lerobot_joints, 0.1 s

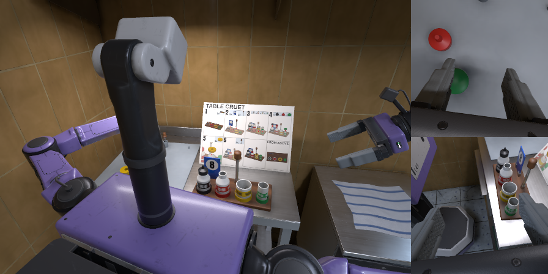R joints 126 86 86 97 112 124 -110, 378 -322 341, -7 84 -53, 98 15 11, 94. L joints 105 75 80 107 52 87 19, 561 383 101, 43 7 -90, 19 -98 1, 60. Torso joints 682. Base. Camera -185 -207 648, 80 35 -48, 38 -92 -3
{"right_j1.pos": 126.3, "right_j2.pos": 86.2, "right_j3.pos": 85.8, "right_j4.pos": 97.4, "right_j5.pos": 112.1, "right_j6.pos": 124.5, "right_j7.pos": -109.8, "right_grip.pos": 100, "left_j1.pos": 104.9, "left_j2.pos": 75.0, "left_j3.pos": 79.8, "left_j4.pos": 107.0, "left_j5.pos": 51.8, "left_j6.pos": 87.4, "left_j7.pos": 19.1, "left_grip.pos": 64, "t1.pos": 682.0, "forward.pos": 0.0, "left.pos": 0.0, "turn_left.pos": 0.0}

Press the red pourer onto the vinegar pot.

{"right_j1.pos": 126.3, "right_j2.pos": 86.2, "right_j3.pos": 85.8, "right_j4.pos": 97.4, "right_j5.pos": 112.1, "right_j6.pos": 124.5, "right_j7.pos": -109.8, "right_grip.pos": 100, "left_j1.pos": 103.4, "left_j2.pos": 74.6, "left_j3.pos": 78.4, "left_j4.pos": 98.1, "left_j5.pos": 52.5, "left_j6.pos": 84.5, "left_j7.pos": 17.7, "left_grip.pos": 64, "t1.pos": 682.0, "forward.pos": -0.1, "left.pos": 0.0, "turn_left.pos": 0.0}
